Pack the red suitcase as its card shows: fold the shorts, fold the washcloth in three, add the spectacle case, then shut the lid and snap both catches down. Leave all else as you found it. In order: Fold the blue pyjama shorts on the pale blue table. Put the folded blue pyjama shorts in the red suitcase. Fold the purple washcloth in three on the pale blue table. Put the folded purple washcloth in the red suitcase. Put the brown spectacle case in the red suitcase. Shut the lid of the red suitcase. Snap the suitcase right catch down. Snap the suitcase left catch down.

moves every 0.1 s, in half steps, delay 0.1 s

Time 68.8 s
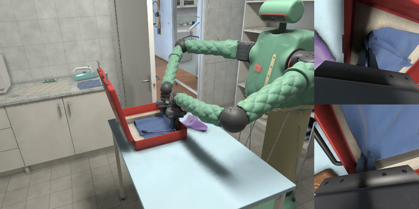C525 R500698621484599493408483464007e550588730 L516699579484599494408483464007e581626470

hold
R502498498502502500505 L500496498500500500505
R502498498502502500518 L498496498500500498518
hold
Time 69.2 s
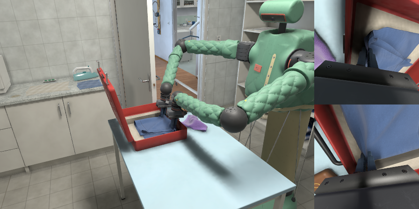C525 R500699621484599493408483465009e550588730 L517698579483598494408482464007e581626470

R500496500502500498506 L498496500500500498511
R500494498 L500494500501500496500
R500490498503500496500 L500492498501500496500
R502486498 L502486498501500496500
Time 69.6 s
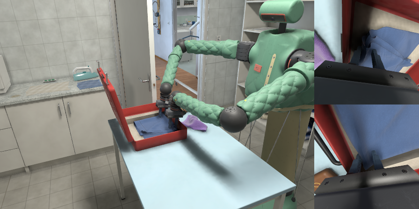C525 R500699621485599495408484465031e550588730 L516698579486599494408485464031e581626470

R502478498501500496500 L502480498501500496500
R502470498501500494500 L502472498503500495500
R500464498503500495503 L502464498503500495503e493486505
R500458498503500496500 L502458498503500496500
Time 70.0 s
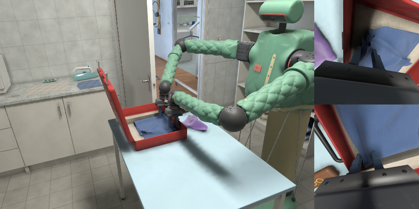C525 R500695621489599496407488465031e550587729 L516695579489599496407488464031e581625470

R502452498501500496504 L502452498501500496504
R504448499501500494500 L503448496501500496500
R502448498e494482491 L503448496501500496500
R502466498502500498500 L502466498
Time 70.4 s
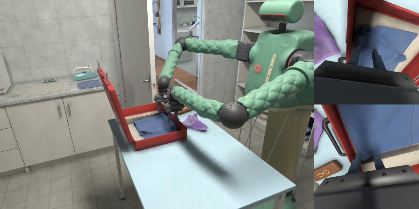C525 R500686621492600497407492464035e550584731 L516685578492600497407491464035e580620469

L502486498
R502496500
hold
hold
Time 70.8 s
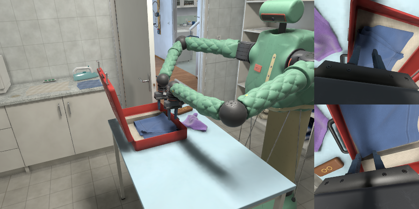C525 R500682620493600498407493464035e551582730 L516681578493600497407493464035e579618469

hold
R504496499
R504496501
R504496501
hold
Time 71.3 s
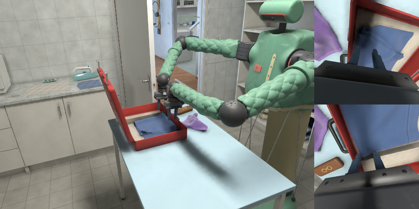C525 R500681621493600498407493464035e551582731 L516681578493600497407493464035e579618469

R502496498
L504496501
R504494499500502500500 L505492497502500498503
R508490500500506498500 L508486489
R516482501500512498504 L513476478504500499506
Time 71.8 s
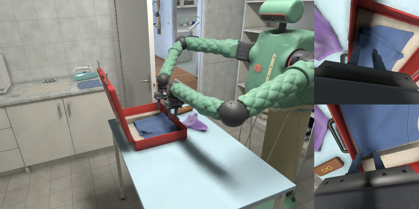C525 R500681621493600498407493465035e551582731 L516681578494600497407493464035e579618468

R524474501501516496500 L517464467508500500500
R530468502501522494507 L524454454511500498505
R536464503501526494500 L530450445511500498500
R540470504501528494503 L530452443511502498505e534490444
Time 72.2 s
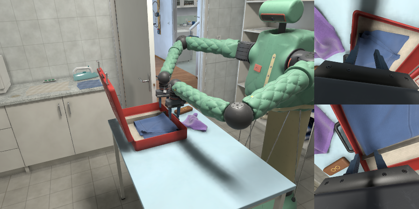C525 R504677621496600499403496476042e552581733 L519675572495600503407496464046e584616460

R544480505501530494500 L531456439513502498500e541494439
R544490505499530494500 L529464439515500499500e548500436
R546494505500530498500 L529470439514500501500
R548496506500532500500 L529472439513500505503
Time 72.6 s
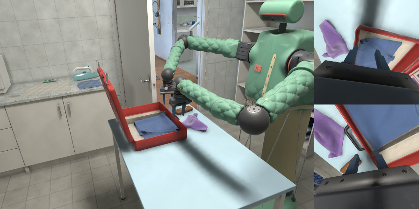C525 R513673623500600500400500498045e556581736 L525666559495599512407500464051e594614445

R550498506500532500500e510502512 L529476439513500505500
R553500509500532500500e510500510 L530476435515500505500
R554500507500530500500 L529476437515500505500
R556502507500530498500 L532482435515500505503
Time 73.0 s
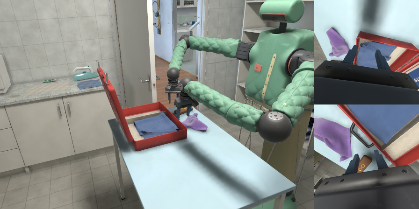C525 R523673624500600500402500521045e559581740 L531660546492597522407500464054e608615430

R556500507500530498500 L530480435515500505500
R554502507500530500500 L530482435513500505500
R553502509500532500500 L532484433513500505500
R554502507500532500500 L530484433515500507503e579506455
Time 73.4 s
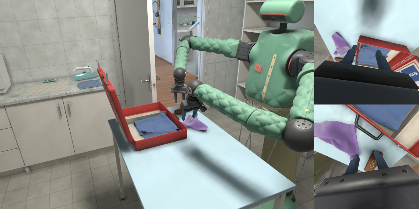C525 R534674626500600500410500543045e564583744 L537657532488594532407500464057e625617418

R552502507500530500500 L532486433515500505500e580502457
R552504507500530500500 L533488429515500505500e584502460
R550506506500532500500 L533488431517500506500e587504463
R548510506500530500500 L534490432519500508500
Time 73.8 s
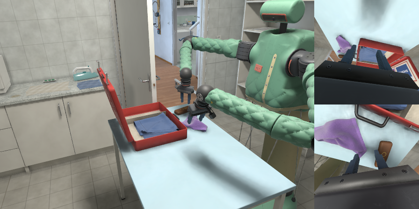C525 R545675628500600499422500563045e568585747 L544654517484589542407500464060e644617408

R548514506500530498500 L535490430521500508500
R548522506502530498500 L537490428521500508500
R548528506500532500500 L538490426521500508500
R542532505500530500500e491506494 L537492428521500508500
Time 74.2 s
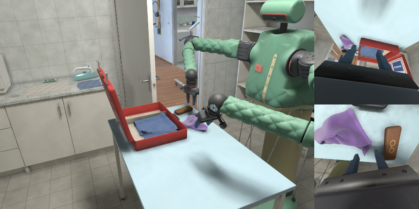C525 R555679629500600500439500579045e570588749 L551652502479581555407500464060e666617400

R538538504500530500500 L536494426521500506500
R526540501500526500500 L531496431519500506500e576494489
R518546502500520500500 L527498436517500506500e563490492
R512542502500514500500 L520498451513500505500
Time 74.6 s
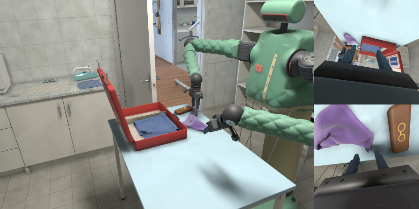C525 R562687630500600500457500590045e570590749 L558651487475570566407500464060e687616397

R507536504500508500500 L515498466509500504500
R504522503500504500500 L508498481505500503500
hold
hold
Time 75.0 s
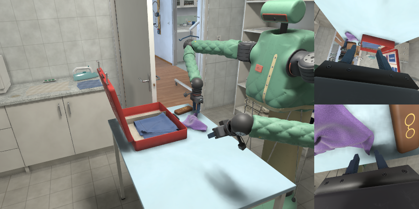C525 R564695630500600500464500593045e568593747 L561651478473564572407500464060e695614396

hold
R502498500 L504496501
hold
R500500500 L504496503
hold
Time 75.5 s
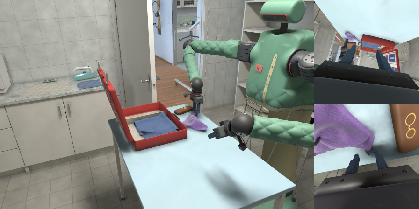C525 R564695630500600500464500593045e568593747 L562651478473564572407500464060e696614396

R502498502 L502498502
hold
hold
R502504500
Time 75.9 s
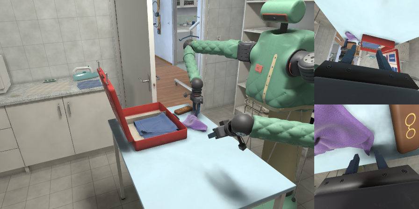C525 R564695630500600500464500593045e568593747 L562651479473564572407500464060e696614396

R502512500
R502518500
R502522502
R502524502
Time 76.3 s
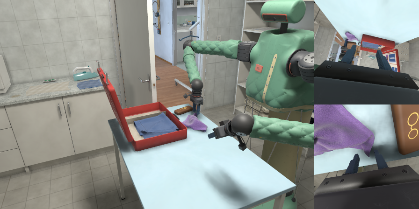C525 R564698630500600500464500593045e567594747 L562651479473564572407500464060e696614396

R502524502
R504520501
R504514501
R502508500
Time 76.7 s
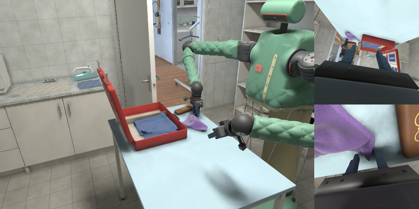C525 R564703631500600500464500593045e566596745 L562651479473564572407500464060e696614396

hold
hold
hold
R502496500500500502460
R502498500500500500460
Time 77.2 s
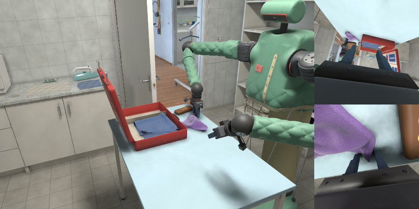C525 R564704630500600500464500593045e565596745 L562651479473564572407500464060e696614396

R502498502500500500460
R502498502500500500463
R502498500
hold
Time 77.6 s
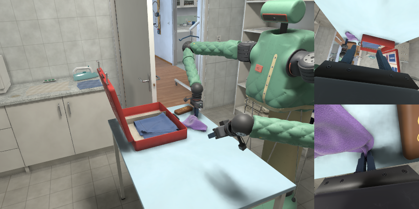C525 R564704631500600500464500593003e566596745 L562651479473564572407500464060e696614396

hold
hold
R500488498
R497474493500496500500
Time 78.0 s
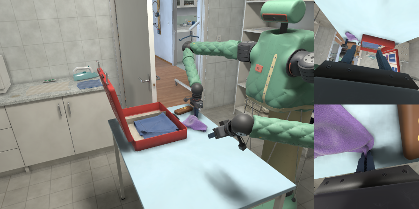C525 R564704630500600500464500593003e565596745 L562651479473564572407500464060e696614396

R495456485500494500500
R494442478500492500500
R496430471500490500500
R495422466500488500500
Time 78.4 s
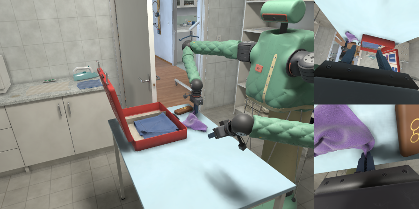C525 R563694627500600500460500592003e565594745 L562651479473564572407500464060e696614396

R494416462500488500500e467470471
R496418458500488500500
R497420454502484500500
R499422453500478500500
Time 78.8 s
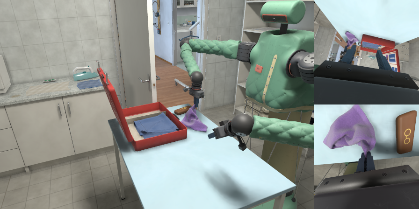C525 R561677618500600500452500588003e560589740 L562651479473564572407500464060e696615396

R502426449500476500500
R505426448500476500500e452460447
R506426442500476500500e447454438
R506426440500476500500e450456437
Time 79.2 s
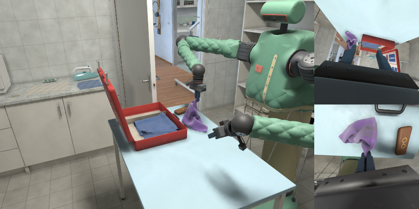C525 R561661607500600500437500578003e551581731 L562651479473564572407500464060e696615396

R506430440500474500500e453460431
R507430438500474500500e455456432
R506430440498476500500
R506428440498474500500
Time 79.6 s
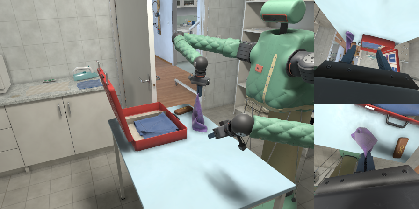C525 R562647593500600500424499565003e542572717 L562651478473564572407500464060e696614396

R508428440500472500500
R508430440500472500500e469456430
R507428438500472500500e472456429
R508428440500472500500e477456434
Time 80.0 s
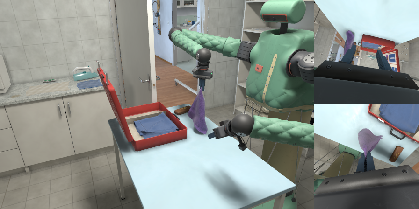C525 R564632580500600500413500549003e535562703 L562652478473564572407500464060e696614396

R508430440498472500500
R508432440498472500500
R506434440500472500500
R504436440500472500500
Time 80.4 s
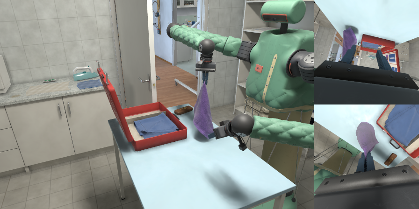C525 R565619568500600500405500532003e531552689 L562652478473564572407500464060e696614396

R501438437498470500500e488470430
R497442434498470500500
R492444431500470500500
R484448427500470500500
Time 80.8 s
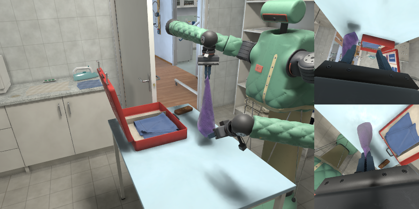C525 R565605552500600500400500508003e529545675 L562651478473564572407500464060e696614396

R477452424498470500500
R469452424498468500500
R463458433500468502500
R459466443500470502500e494500442
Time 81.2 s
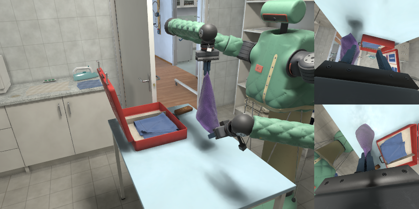C525 R559594535501600500401501485003e526542659 L562652478473564572407500464060e696614396

R454472454498474500500e496502452
R453478462498478500500e494510460
R464486478500484502500
R474492487500488502500
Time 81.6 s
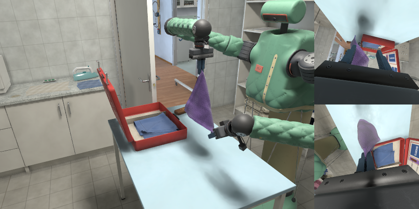C525 R550590526501600500405501469003e526542650 L562651478473564572407500464060e696614396

hold
R498496502
hold
hold
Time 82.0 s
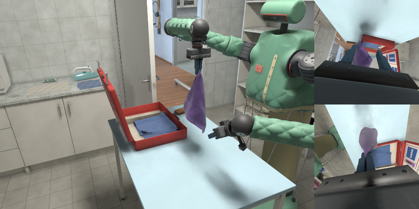C525 R546589523500600500407500464003e525543648 L562651478473564572407500464060e696614396

hold
hold
hold
R501496504
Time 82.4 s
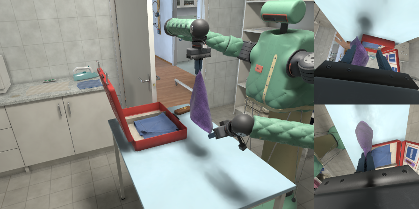C525 R546589523500600500407500464003e525543648 L562651478473564572407500464060e696614396

hold
hold
hold
hold
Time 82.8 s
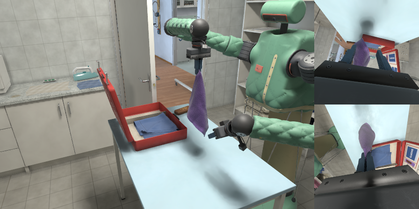C525 R546589523500600500407500464003e525543648 L562651478473564572407500464060e696614396

hold
hold
hold
hold
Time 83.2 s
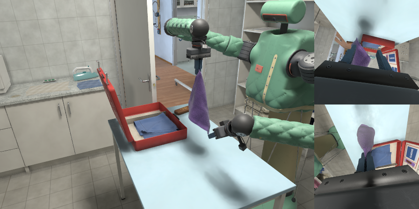C525 R546589523500600500407500464003e525543648 L562652478473564572407500464060e696614396

hold
hold
hold
hold
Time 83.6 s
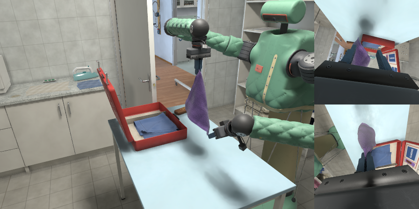C525 R546589523500600500407500464003e525543648 L562651478473564572407500464060e696614396

hold
hold
hold
hold
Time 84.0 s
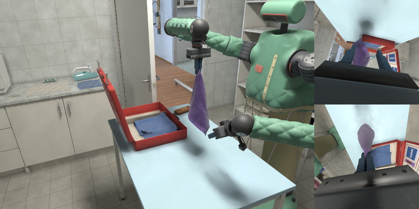C525 R546589523500600500407500464003e525543648 L562651478473564572407500464060e696614396

hold
hold
hold
hold
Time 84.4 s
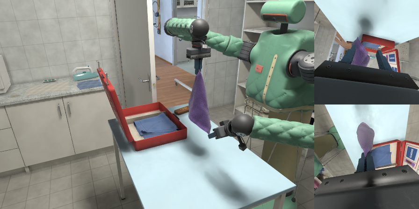C525 R546589523500600500407500464003e525543648 L562651478473564572407500464060e696614396

hold
hold
hold
hold
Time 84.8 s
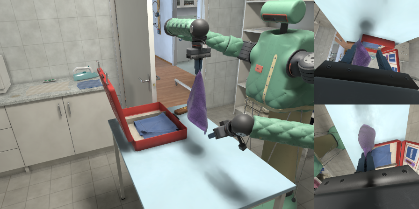C525 R546589523500600500407500464003e525543648 L562651478473564572407500464060e696614396

hold
hold
hold
hold
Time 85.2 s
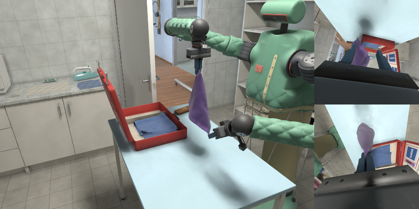C525 R546589523500600500407500464003e525543648 L562651478473564572407500464060e696614396

hold
hold
hold
hold
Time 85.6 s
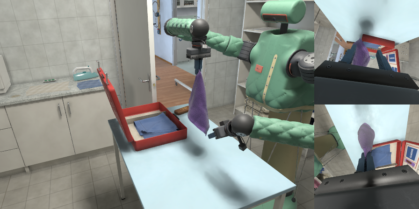C525 R546589523500600500407500464003e525543648 L562651478473564572407500464060e696614396

hold
hold
hold
hold
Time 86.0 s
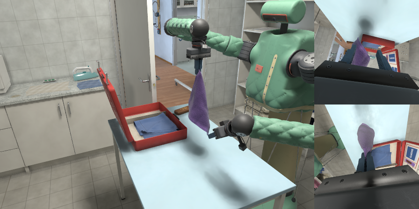C525 R546589523500600500407500464003e525543648 L562651478473564572407500464060e696614396

hold
hold
hold
hold
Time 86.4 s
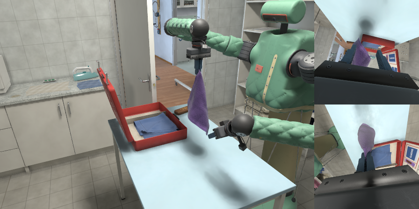C525 R546589523500600500407500464003e525543648 L562651478473564572407500464060e696614396

hold
hold
hold
hold
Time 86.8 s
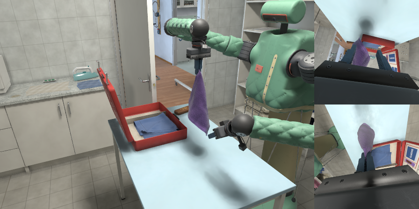C525 R546589523500600500407500464003e525543648 L562651478473564572407500464060e696614396

hold
hold
hold
hold
